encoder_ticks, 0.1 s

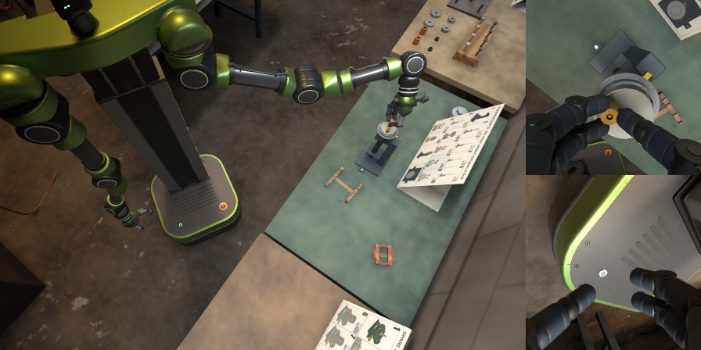R joints 101 -5 30 40 -41 95, 100 -252 403, -4 54 -84, -72 57 40, 29, tips 0 -24 145, 12 23 147, -12 23 146. L joints 71 63 45 42 -103 100, 378 849 1023, 1 0 -100, 94 -35 1, 5, tips 0 11 145, 12 -12 146, -12 -10 146. Torso joints 580. Base. Camera 788 142 2042, -37 15 -92, 41 91 -2
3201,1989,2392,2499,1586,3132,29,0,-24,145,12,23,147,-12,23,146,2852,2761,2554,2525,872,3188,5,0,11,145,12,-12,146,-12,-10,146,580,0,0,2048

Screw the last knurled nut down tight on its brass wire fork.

3202,1989,2393,2499,1586,3132,29,0,-24,145,12,23,146,-12,23,146,2852,2763,2552,2522,868,3184,7,0,13,145,12,-13,146,-12,-12,146,580,0,0,2048
